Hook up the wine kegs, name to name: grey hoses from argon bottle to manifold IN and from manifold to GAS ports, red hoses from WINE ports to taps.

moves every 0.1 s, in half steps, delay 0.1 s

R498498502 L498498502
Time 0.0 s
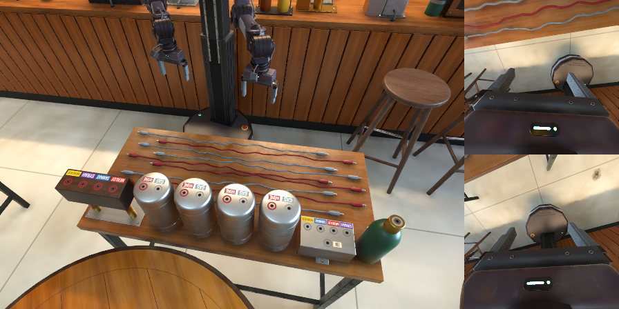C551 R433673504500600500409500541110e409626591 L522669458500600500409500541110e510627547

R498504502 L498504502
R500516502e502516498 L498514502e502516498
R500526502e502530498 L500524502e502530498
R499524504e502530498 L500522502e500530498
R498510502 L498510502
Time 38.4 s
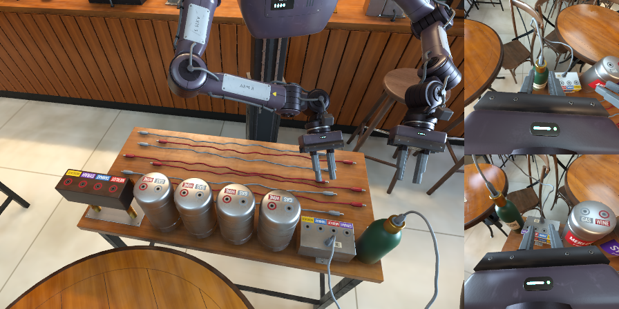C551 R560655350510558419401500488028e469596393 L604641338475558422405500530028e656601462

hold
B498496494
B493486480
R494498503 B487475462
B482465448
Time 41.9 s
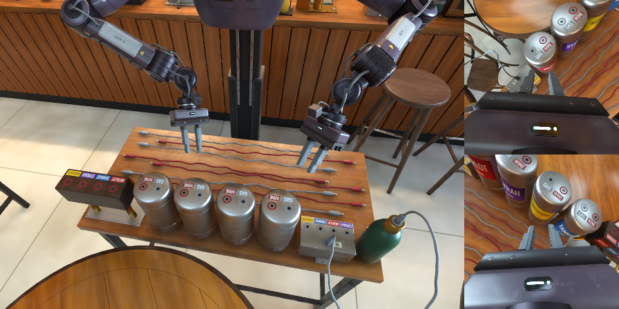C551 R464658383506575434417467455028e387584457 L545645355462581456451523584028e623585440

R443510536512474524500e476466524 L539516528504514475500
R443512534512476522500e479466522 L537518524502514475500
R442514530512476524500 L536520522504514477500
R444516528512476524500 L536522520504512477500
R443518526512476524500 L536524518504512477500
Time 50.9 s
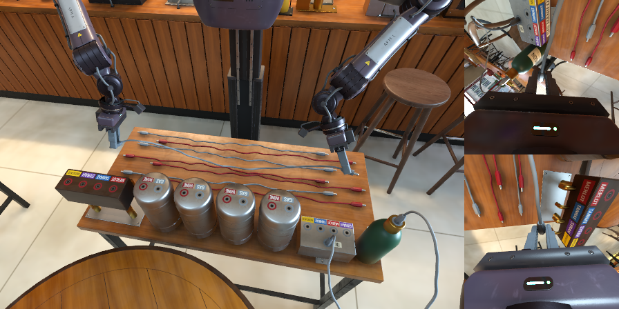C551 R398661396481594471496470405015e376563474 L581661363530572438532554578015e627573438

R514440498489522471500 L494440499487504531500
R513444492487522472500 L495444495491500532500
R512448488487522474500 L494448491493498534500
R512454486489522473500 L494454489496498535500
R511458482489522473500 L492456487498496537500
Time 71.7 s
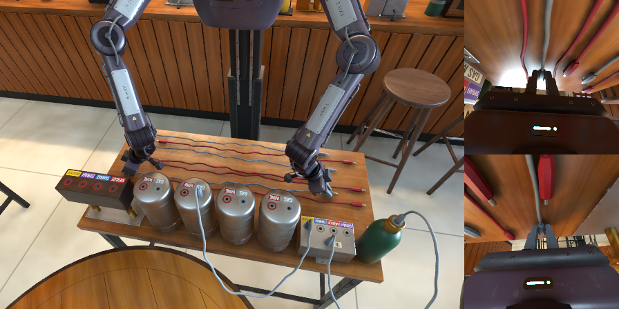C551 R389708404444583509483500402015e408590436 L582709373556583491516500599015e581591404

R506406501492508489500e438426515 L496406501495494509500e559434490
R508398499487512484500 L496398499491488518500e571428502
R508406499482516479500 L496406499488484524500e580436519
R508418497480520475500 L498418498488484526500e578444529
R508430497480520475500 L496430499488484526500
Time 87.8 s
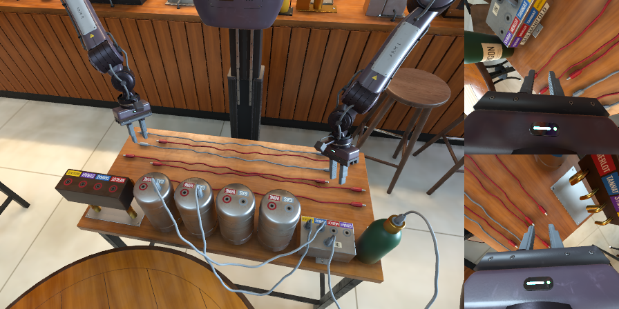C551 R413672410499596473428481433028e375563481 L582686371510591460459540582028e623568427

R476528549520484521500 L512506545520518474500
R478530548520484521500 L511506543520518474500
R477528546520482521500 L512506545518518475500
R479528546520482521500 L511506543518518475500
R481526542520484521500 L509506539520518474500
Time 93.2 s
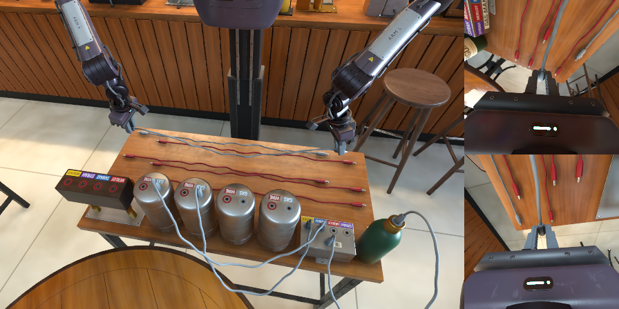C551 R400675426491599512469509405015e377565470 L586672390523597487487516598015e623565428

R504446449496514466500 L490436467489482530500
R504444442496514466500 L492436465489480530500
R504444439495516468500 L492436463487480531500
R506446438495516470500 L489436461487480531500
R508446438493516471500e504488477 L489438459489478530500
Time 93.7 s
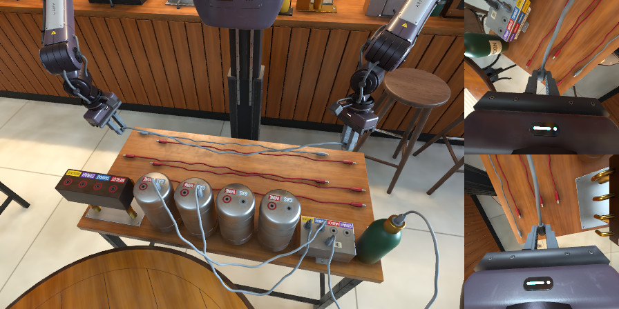C551 R401660410523597507460516410015e376561472 L583655380497598478464520591015e631558445

R509448436493516471500 L491440457489478530500
R509450436493518473500 L490444453489478528500
R511450435491520473500 L489448449489478528500
R511452435490520475500 L489450447487478529500
R514454437488520478500 L489454447486476527500
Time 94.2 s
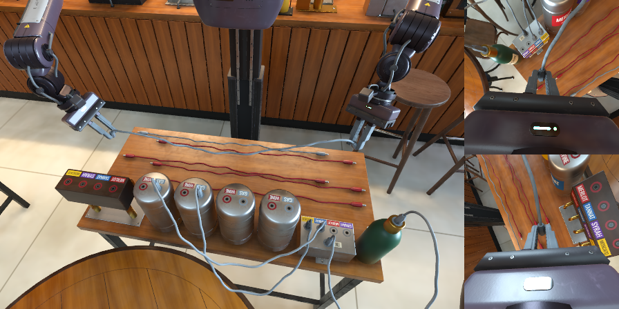C551 R403646392548588495451522416015e378560467 L580639367477591465441515579015e633557453

R518456436486522480500 L488458443486476527500
R520458436485522480500 L488464439486476527500
R524462435483524483500 L489470433486474525500
R525466433479524485500 L488476431486474523500
R535470433476524488500 L488482429486474523500
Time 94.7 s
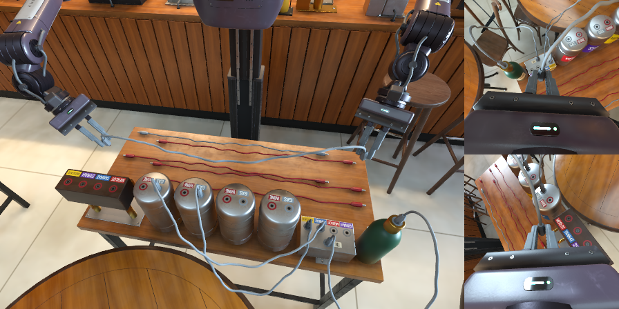C551 R409635373559576472438521425015e378562466 L577630349466578447421507561015e633557452

R550472435474524492500 L486488431483472521500
R571474439471522497500 L488490441483474517500
R586478445471520499500e502516500 L490490451484476513500
R597482451476514500500e509516478 L494492463486480511500
R602486456482510501500e514520465 L493496473489486508500
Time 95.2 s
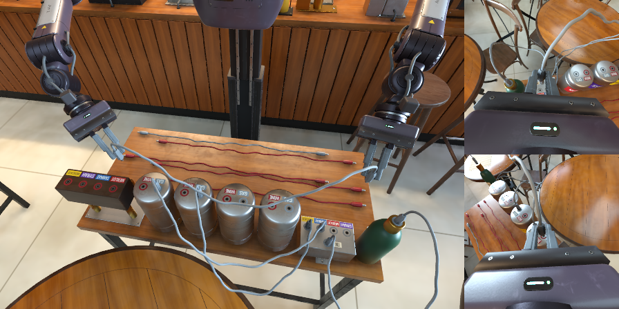C551 R426628355554562444425507435015e377566469 L574627332469564429409501540015e631558445

R605494464486506502500e519524456 L494498479490490504500
R604494468490504502500e524520447 L493498485492494501500
R605494472e529518442 L496498490496496501500
R605496476498500500500e536516435 L495498497496496503500
R606498480 L496498499
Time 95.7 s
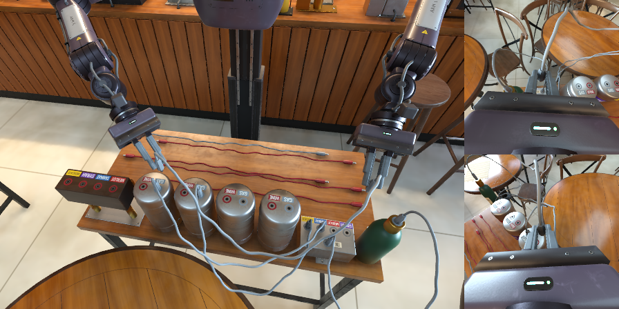C551 R458627345551558436422501437015e385572454 L573627326473558423406500533015e630559441

R606498480
R606500482 L496500503
R606502482 L495504505
R605504482e563514439 L495508505
R605506484e569510440 L497514507
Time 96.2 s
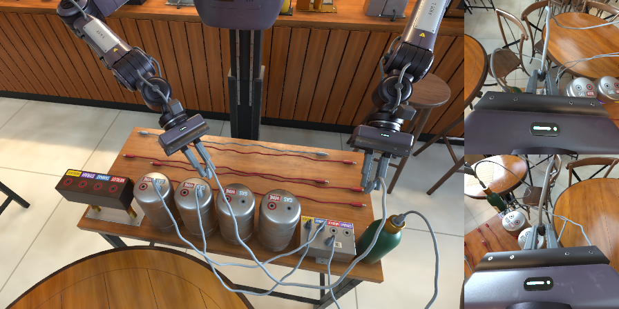C551 R485627339551558436422500437015e396577440 L572628326473557423405500533015e630560440

R605508484e574512445 L497524507e495498483
R605510484e581516450 L497534507
R603516487e586516455 L497546507
R602522489e591518460 L496566511
R592528491e586518469 L497584509
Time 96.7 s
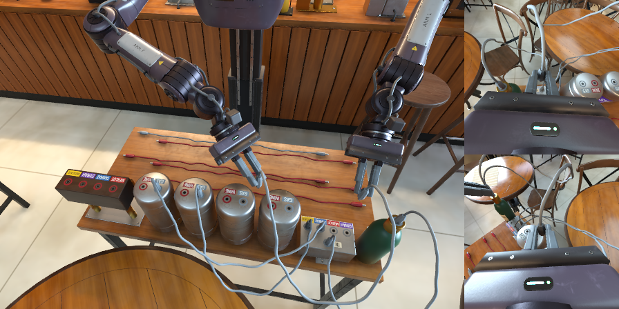C551 R515631334551558437422500437015e416580426 L572638327473557423405499533015e629560437

R578532493e580518478 L497598509
R556534497e565518489 L497606509
R536534500e550516496 L497604509
R521532505 L498598511
R511528506 L497588509
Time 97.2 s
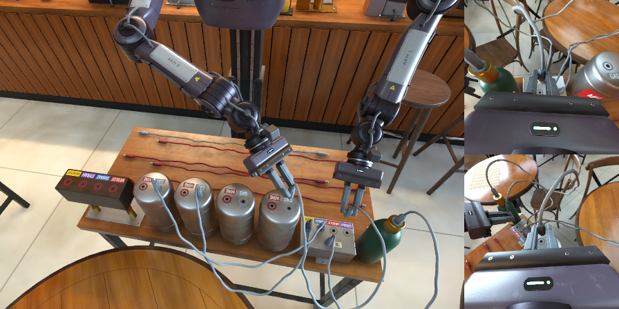C551 R532641332551558436422500437015e435585421 L572666329473557423406499533015e622569426

R505520505 L499562506
R501512504 L499538506
R499502504 L499516504
hold
hold
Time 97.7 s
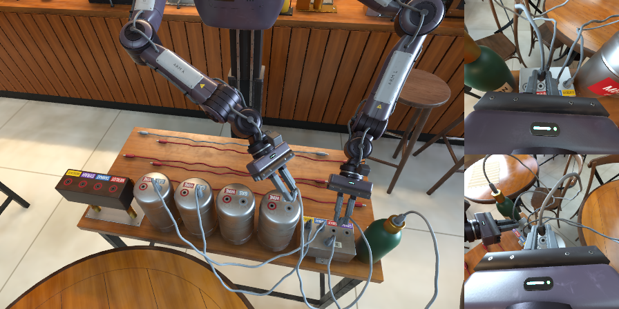C551 R534646332551558436422500437015e438587422 L572679329473557423405499533015e615578421

hold
hold
hold
hold
R496496503
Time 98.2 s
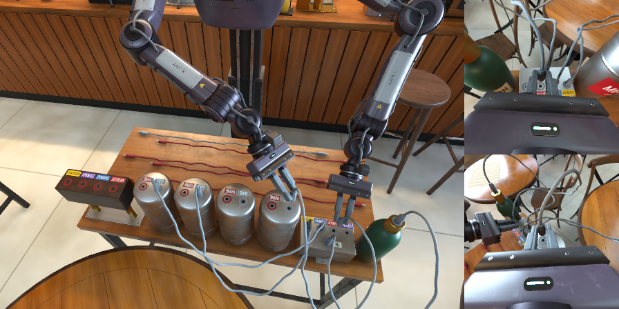C551 R534645332551558436422500437015e438587422 L571679329473557423405500533015e615578421

L497496505
hold
L498496502
hold
hold
R499512506 L499512504
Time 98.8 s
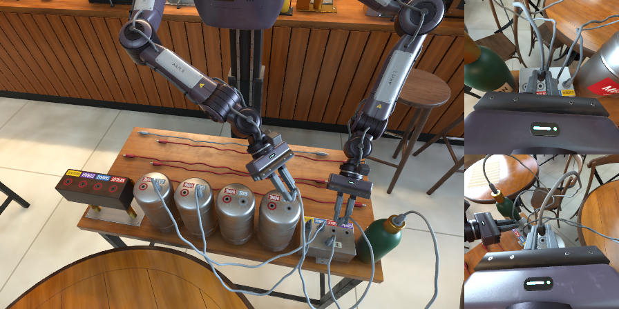C551 R533645332551558436422500437015e438587422 L571679330473557423405500533015e615578422

R499528506 L497528507
R499534504 L497534507
R499532504 L498530502
R499524504 L498524502
R499518504 L498516502
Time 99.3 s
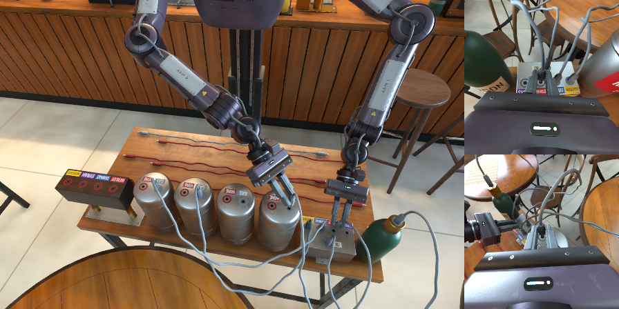C551 R534653333551558436422500437015e440590423 L571687330473557423406500533015e612583420

R498512502 L498512502
R499512504 L498512502
R499514504 L499514504
R497516505 L499514504
L499514504502500498500
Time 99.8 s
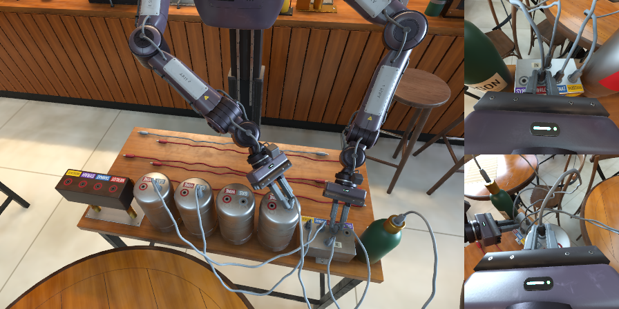C551 R534657333552557436422500438015e442593424 L571690330473556422405500533015e609587419

R498512502
hold
hold
R495524507503500504500e512500498 L500524510504500499500e484510490
R494540511505500503500e514506502 L498540514506500497500
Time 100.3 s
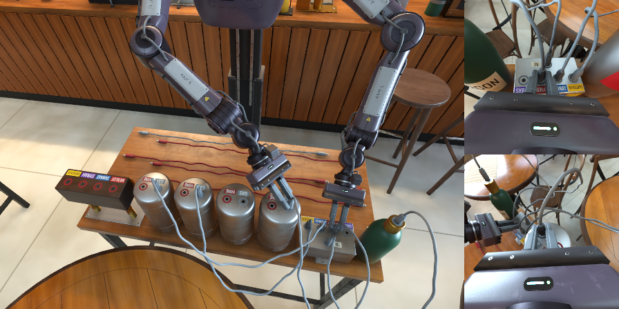C551 R534657333552557436422500438015e442593424 L571691330473556422405500532015e609587419

R492546512e515510504 L497546517
R492550513509500507500 L497548519
L497544519514502498500
hold
hold
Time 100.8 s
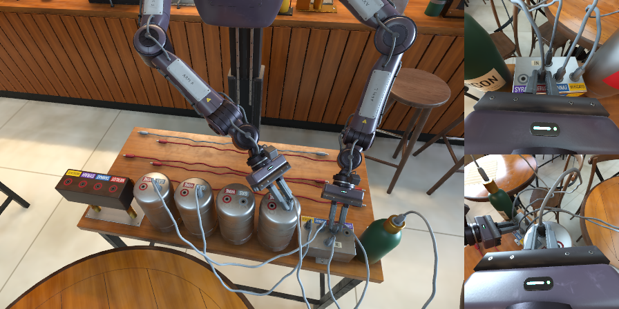C551 R534659333552555434421500438015e444593424 L571693330474554420405500531015e606590418

R494542513 L497540519
R495526509509498507500 L498524511512502496500
R497508505507498505500 L499508504510502496500
R498500502 L498500502
R498494502 L498494502506502497500
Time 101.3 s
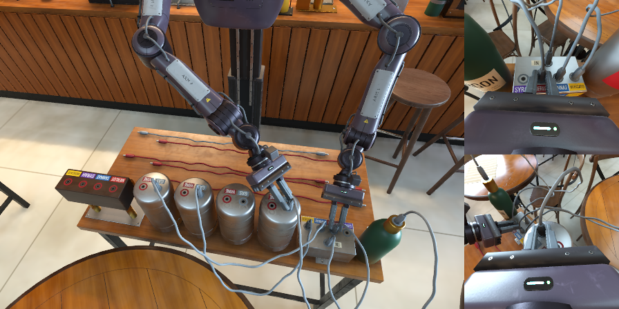C551 R534659333551557436422500438015e443593424 L571693330473556422405500532015e608588419

L498494502
hold
hold
R496494503498500498513 L498494502500500500513
hold
hold
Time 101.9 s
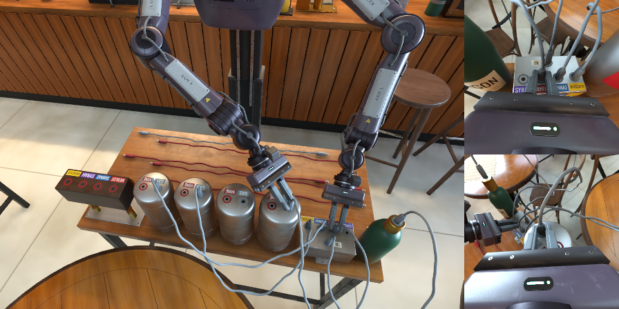C551 R534659333551558436422500438015e442593424 L571693330473557423405500533015e608587419

hold
hold
hold
hold
hold
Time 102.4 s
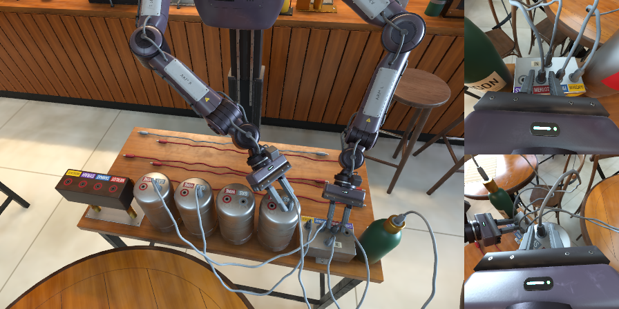C551 R533658332551557436422500438028e442593424 L571692330473557422405500532028e608587419

hold
R499498504
hold
hold
R488486514 L502486514
R476474526 L509472529
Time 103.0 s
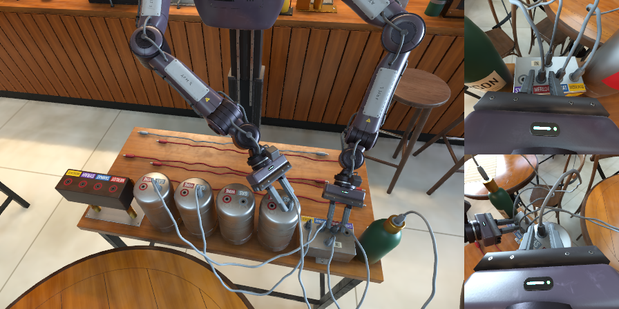C551 R533658333551557436422500438028e442593424 L571692330473557423405500533028e608587419

R457462546502500500500 L516462548502502498500
R440460563504498499500e411482515 L519458562505504493500
R426468569508494499500e406478522 L521466563512510486500
R425480570512492498500e414480529 L518478560517516481500
R427492563514490498500e426482531 L517492552519518479500
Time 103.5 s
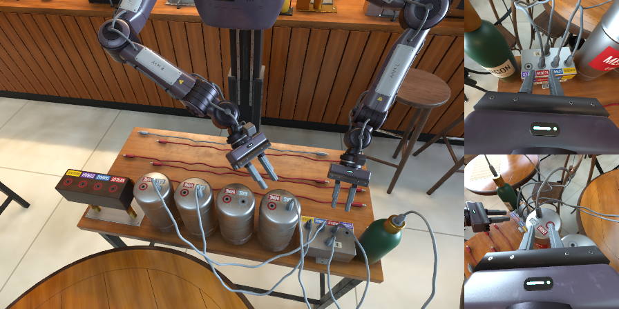C551 R519649347553560440423503436028e421589428 L576683344474564428407505537028e620576426

R434498554514490500500 L518498544520518476500
R436502551514488502500 L517502542522518476500
R434506554513488504500 L515504540520520476500
R429510559513488506500 L515508542520520476500e502482498
R427512561513488506500 L516510544520520476500
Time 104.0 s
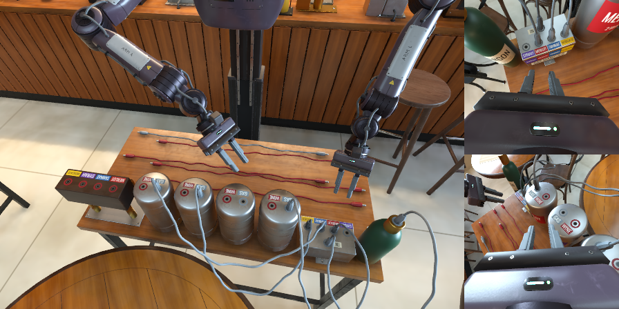C551 R500650362557568453430510430028e403584437 L581684356479582446418515555028e625568432

R423514562513486508500e455470534 L515510542520520476500
R420518564512486510500 L514512546520520476500
R420520564510486512500 L514510546518520477500
R418522569511484514500 L514510548518522477500
R417522571511484516500 L510508549516522477500
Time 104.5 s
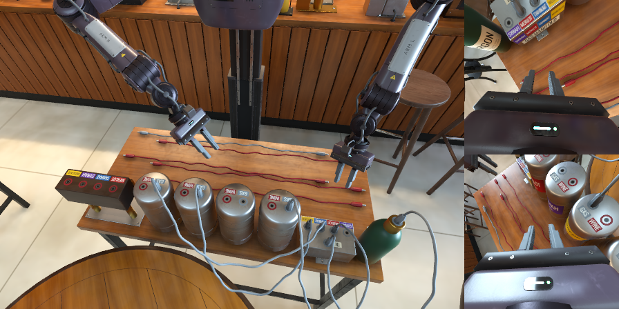C551 R479655379555577468438512422028e389577449 L585687368490593466435520573028e625565431

R417526573511486516500 L508508549516522477500
R417528573511486518500e475472535 L507508552516520477500
R417528573510484521500 L504506550515520479500
R419530572510484523500 L504504550515520479500
R419532574510486523500 L504504550513520480500
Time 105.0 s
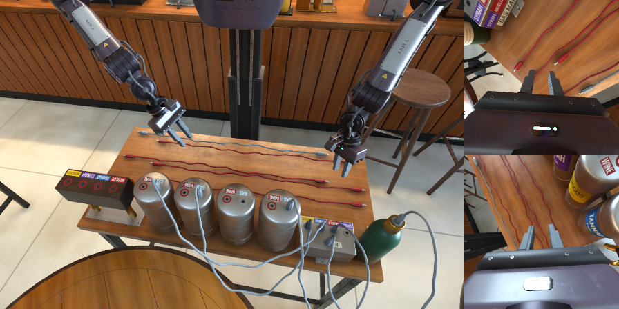C551 R456662398544588484448510415028e381571461 L588689381505598481456519587028e624565428

R419532574508486525500 L500502551513520480500
R420532576509486527500 L500502551513520480500e490516488
R422534576509486527500 L500502551511518482500e493518493
R424534576509486527500 L500502551511518482500
R424536576509486529500 L496502549509518482500
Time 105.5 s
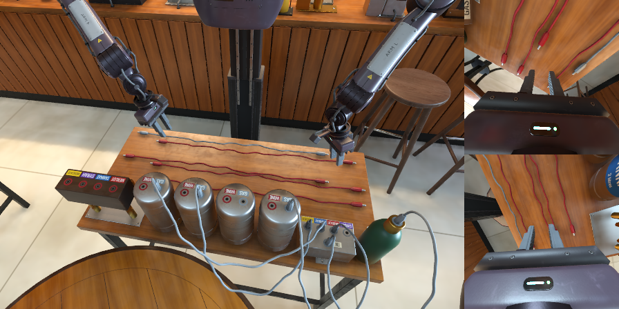C551 R434671418523597496458506410028e377568471 L588690395520597490476515596028e622568426

R423538574507488531500 L496502549509518480500
R427536571508488533500 L496500547509518480500
R432532566508488535500 L497502543509518482500
R439530559510488535500e504508485 L499504541507518483500
R448530553510488533500e506510475 L498504535505516483500
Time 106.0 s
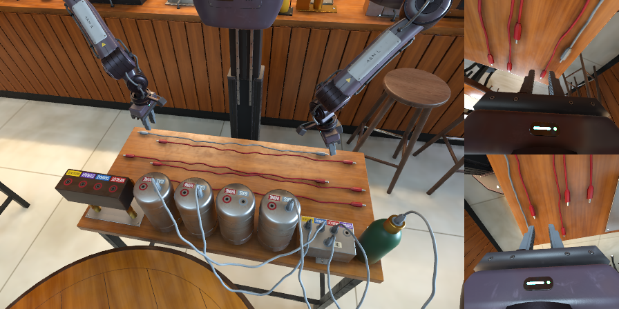C551 R414681438492600504468502405028e376568477 L587691407536593493495509599028e616572420

R453528546508490535500 L499504531505516483500
R455526546506490535500 L499506531507516483500
R457526544508490535500 L499508529505514483500
R457530544508492535500 L499510529503514483500
R458534542508494533500 L499514529503514483500
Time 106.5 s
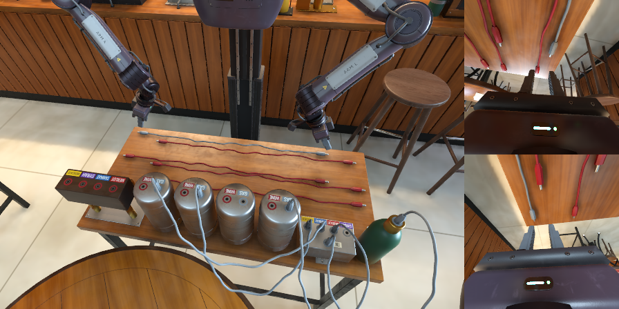C551 R401689450460591510477500403028e379573470 L586693415549587491511504599028e606579413

R462536539507494529500 L498518527504512485500
R474532529503496518500 L501522518502508489500
R487526516501498508500 L502520512e474518492
R495514509 L501512506
hold
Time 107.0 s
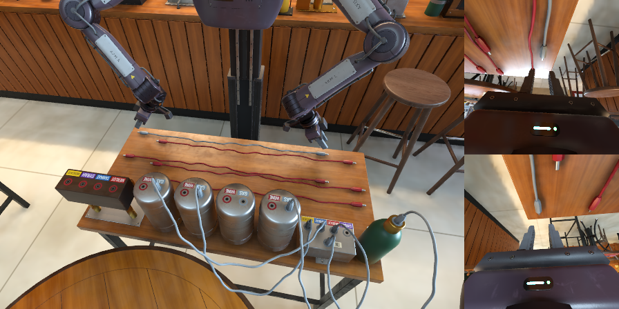C551 R393698457444582511481500402028e384583463 L586698420556582489519500598028e596588409

L500500502
hold
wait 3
R502500502 L502500502
hold
hold
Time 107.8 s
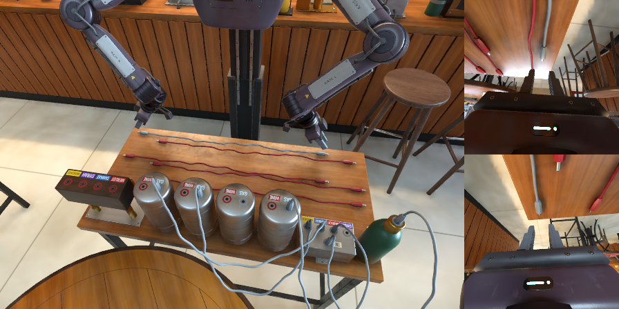C551 R394698457444582511481500402028e385584463 L586698420556582489519500598028e596588409

hold
R503522504500500500493 L502524502500500500493
R503546506e521524480 L502548502
R503560508 L501558504
R503560506 L498558502e489538518
R501542506 L500544502e497530519
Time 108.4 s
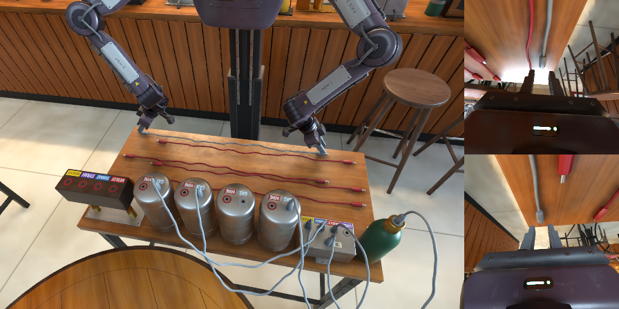C551 R394707458444582512481501402021e388589460 L586707420557582489519500598028e593593410

R500520502 L503524504
R502508502 L500508502
hold
hold
R500500502500500500478 L500500502500500500478
hold
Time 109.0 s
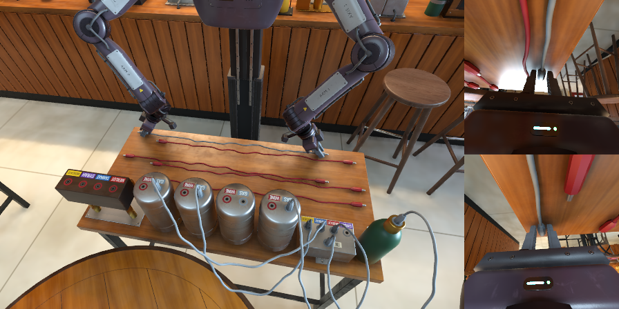C551 R394713458444582511481500402021e391592459 L587713420557582489519500598021e592597413

hold
hold
hold
hold
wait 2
R502482502 L498482500
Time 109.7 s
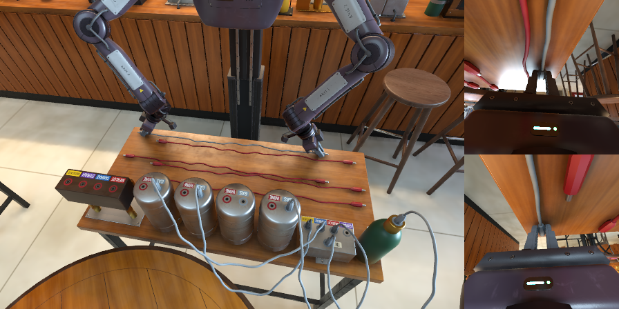C551 R394713458443582511481500402015e391592458 L587713420557582489519500598015e592597413

R502460500 L498460498500500502500
R503430491497502496500 L497432492499496506500
R504410485494506491500 L496412488498492512500
R505408479492508487500 L495408481497486521500
R506414473489510484500e461430547 L494416475498480525500
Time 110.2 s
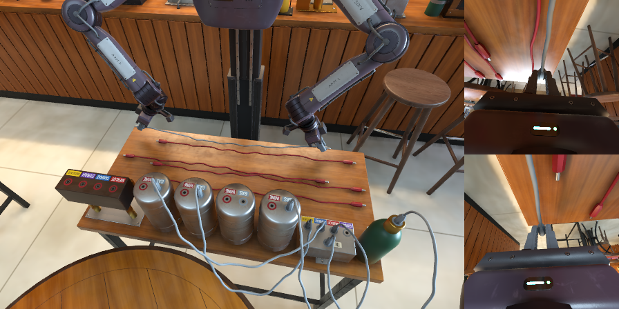C551 R395699456447584511479499402015e384583463 L585699418552585490517501599015e601588412

R505426471489512482500 L493428473497478529500
R503438471488514480500 L493438473495478529500
R501446471488514480500 L493446473495476529500
R501448469488514478500 L491450471497476529500
R503450467486514478500 L491450469497478529500
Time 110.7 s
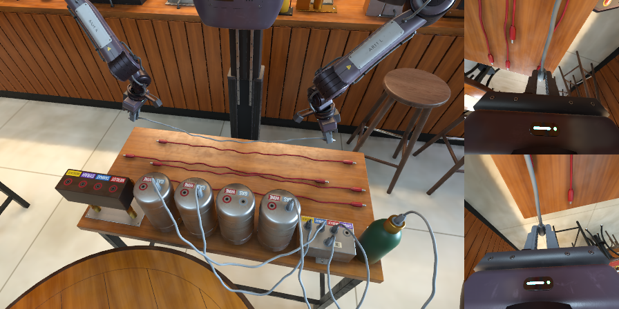C551 R396680448464593507467494406015e376567479 L583680410530595495495507600015e621569426

R502448463486514480500 L492450465494476527500
R504448461486514480500 L491448461494474527500
R503446457486516478500 L491448459494476527500
R502444451486516478500 L490446453494476525500
R504444449486516478500 L489446449494474525500
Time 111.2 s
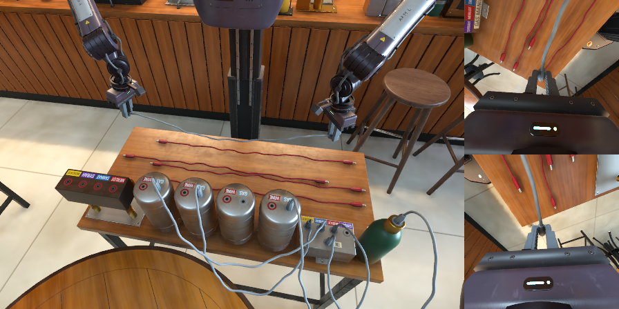C551 R397666437484599498453490412015e374560494 L581666400505600495471506595015e630561441

R503444445486518478500 L489446447492472526500
R502444441485518480500 L488444443492472524500
R506446438485518480500 L490444441492474524500
R505446436484518478500 L490448441490474524500
R507448436484518478500 L490450441490472522500
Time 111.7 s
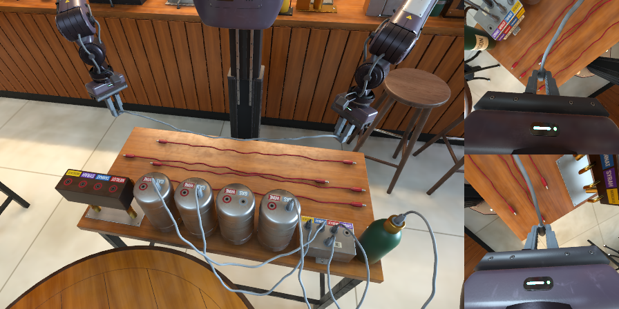C551 R398649419504599484436490424015e375558498 L577650383482597485444502583015e633558449

R509450436483518481500 L490450441489472520500
R513454431483520481500 L489452437487472520500
R514456427483520481500 L491456435485472521500
R516460424481520481500 L491460433485472519500
R517462422479522481500 L491462435483472519500
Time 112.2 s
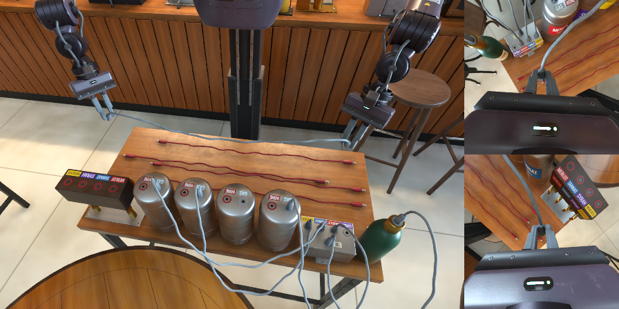C551 R400637402517593469423493437015e374557495 L575638367471591470426499567015e633557450

R521468419479522481500 L493466432481472517500
R525472419479522481500e497500468 L495472432478474516500
R530478416477522484500e498498462 L495478432476476514500
R534482413475522484500 L497482432474476513500
R547486417475520484500 L497484436473478511500
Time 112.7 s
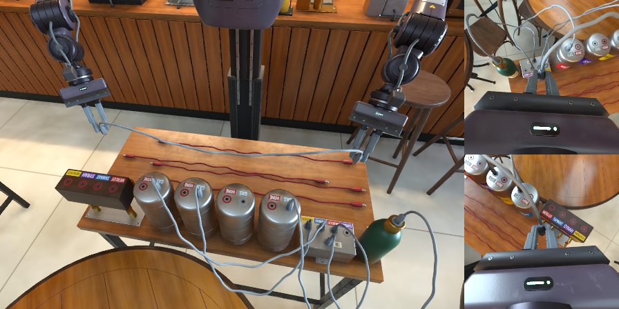C551 R407629379523582447410497456015e374557487 L573630347468578446412496547015e632557448

R560490421473520486500 L498486441471482507500
R573490427474520490500 L502490451474486504500
R582492435478516491500 L506492461478492504500
R592494446481512495500e518516426 L507492468484496503500
R596496453485508496500 L508494474490498502500
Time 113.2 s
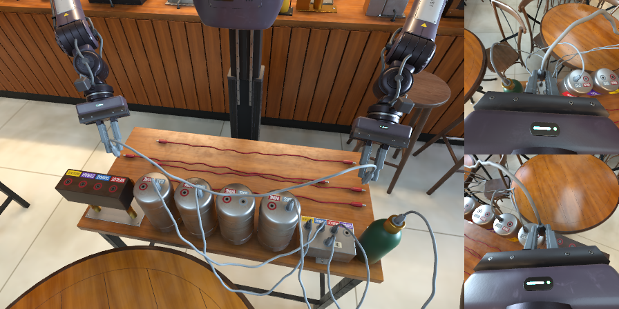C551 R424627357521565427404500473015e376561473 L573627331473561425406499534015e631559444

R599496463489506498500 L507498483496498501500e495500481
R600500469494504499500 L508498488e495498483
R601500475 L509496492e498498488
R602500479 L510500498
R603502483 L511504502
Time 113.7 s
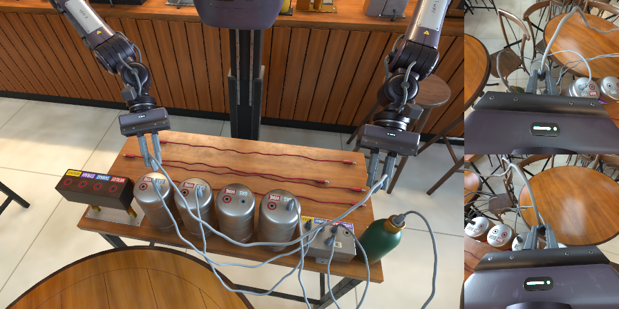C551 R451627346518558421402500478015e384566453 L575627326474558423405500532015e630559441

R603504485e559516427 L511512504
R603508485e563518431 L511524504
R603512485e570518433 L509536505
R599522487e573522441 L509556505
R592526491e575526451 L509576505
